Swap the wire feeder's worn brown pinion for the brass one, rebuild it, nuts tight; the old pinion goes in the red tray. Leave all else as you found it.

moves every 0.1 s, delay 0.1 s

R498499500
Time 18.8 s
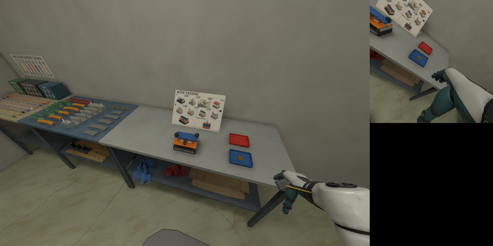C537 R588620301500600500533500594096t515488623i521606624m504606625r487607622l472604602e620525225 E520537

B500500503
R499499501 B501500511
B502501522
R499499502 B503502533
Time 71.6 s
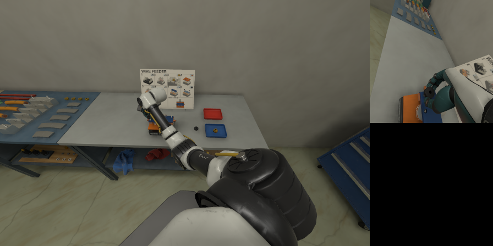C547 R444637391500600500421500562022t515528624i524565625m506565625r490541557l479541552e501613312 E457547

R516491499500505500500
R529495499500509500500i498491498r500501499l500500499
R544498499500513500500
R555498500500517500500
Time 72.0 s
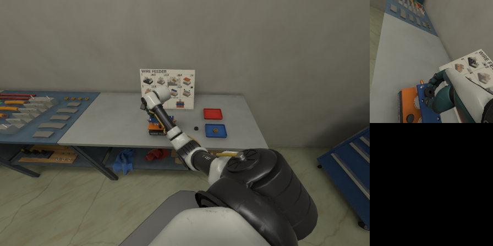C547 R453634391500600500427500569022t515528624i524565626m506565625r490542556l478542551e506615312 E457547

R560498499500518500500
R561500499500519500500
R561505499500519500500
R559513500500518500500
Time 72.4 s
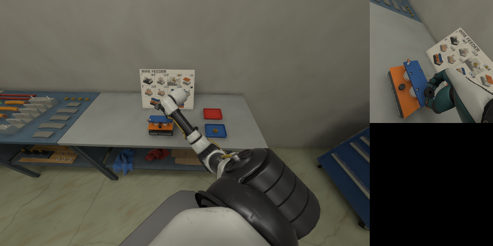C547 R477635391499600500448500585022t515528624i523565626m506565625r490542556l478541551e528620311 E457547

R550527499500515499500
R540539499500513499500
R526545499500509500500
R514544499500504500500
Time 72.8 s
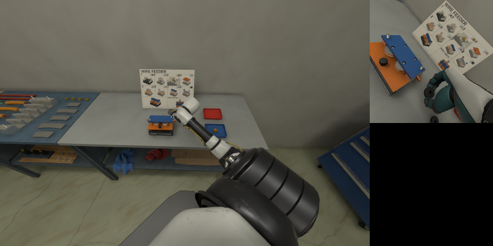C547 R497648391500600500467500594022t515528624i523565626m506565625r490542556l478541551e550620307 E457547

R505537499
R501529499
R499519500
R499512499
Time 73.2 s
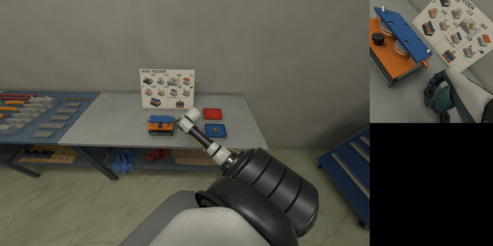C547 R499663391500600500469500595022t515528624i523565626m506565625r490542556l478541551e551623301 E457547

hold
hold
hold
Rt501515496i499491497m500496499r500501500
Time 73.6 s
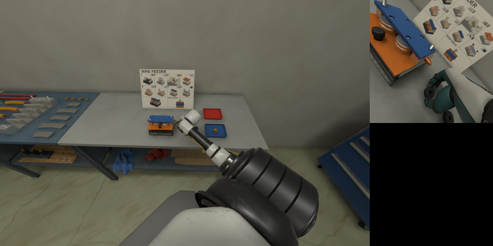C547 R499665391500600500469500595022t515528624i523565626m506565625r490542556l478541551e550624300 E457547

hold
hold
R499499499500501500500
R499500499
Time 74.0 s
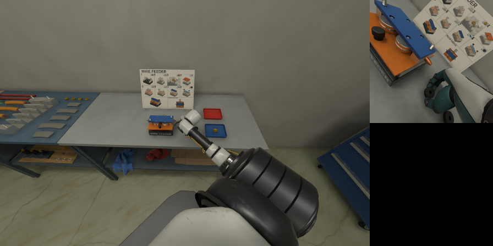C547 R499665391500600500469500595022t515528624i524565625m507565625r490543556l478541551e550624300 E457547

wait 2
R499499499t501507498i499496499m500497499
R499498499t500499500i500499500m500499500
R499497500t500498500i500502500m500502500
R499495500t500496500i500504500m500505500
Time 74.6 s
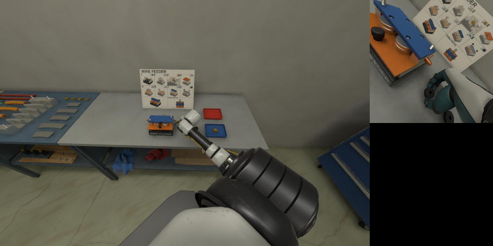C547 R499665391500600500470500595024t515526624i524566625m507565625r490543556l478541551e550624300 E457547

R499489499t500491500i500511500m500511500r500499502l500499501
R499480499t500480500i500520500m500520500r500500504l501497503
R496467499500501500500t500484500i500516500m500516500r500499504l501498505
R489455500500502500500r500497504
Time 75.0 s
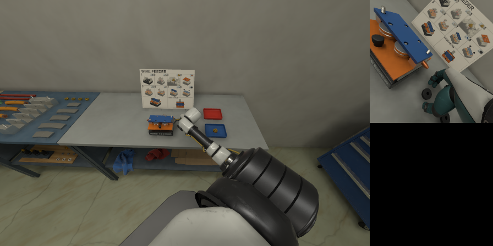C547 R499659391500600500470500595055t514512625i524582626m507582625r490543559l478539553e551623301 E457547

R474448501500506500500r500498504
R460449502500510500500r500499505l500500502
R446460503500514500500
R439474504499515499500l500500502
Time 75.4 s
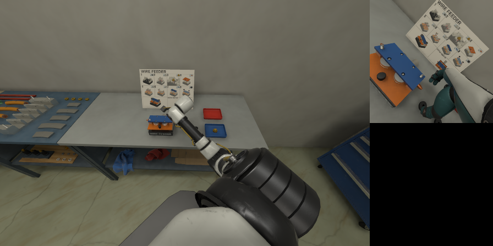C547 R487640392499600501480499598065t514507624i524587625m507587625r490540564l478539557e538623307 E457547

R441489503499515499500
R448498502500513499500l501500502
R464502500501509499500
R477500499501506500500
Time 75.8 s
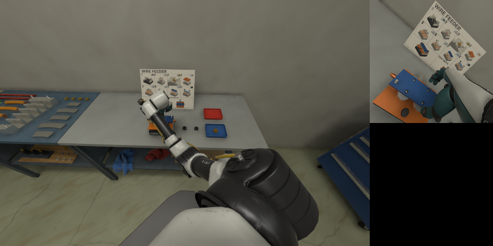C547 R465636394500600499500501600065t514507624i524587625m507587625r490540566l479539559e506619306 E457547

R490498499
hold
hold
hold
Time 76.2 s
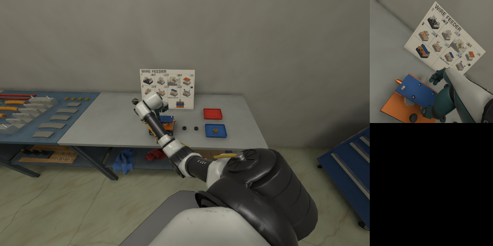C547 R461636394500600500504500600065t514507624i524587625m507587625r490540566l479539559e499617306 E457547

R499503499
R500508499
R500513498
R500516498
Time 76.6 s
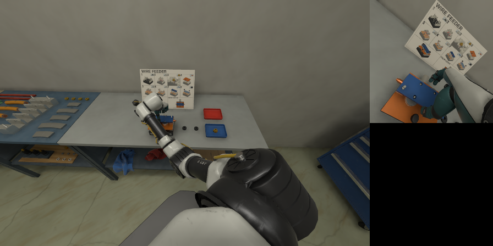C547 R461639394500600500504500600065t514507624i524587625m507587625r490540566l479539559e499617305 E457547

R500513498
R500508499
R500502499
hold
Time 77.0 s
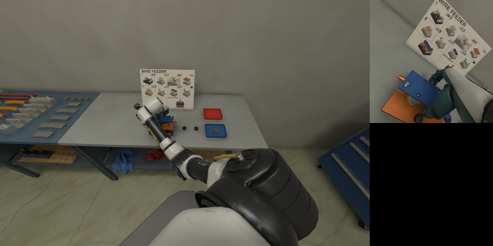C547 R461644394500600500504500600065t514507624i524587625m507587625r490540566l479539559e500619304 E457547

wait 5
R500497498
hold
R500498498
hold
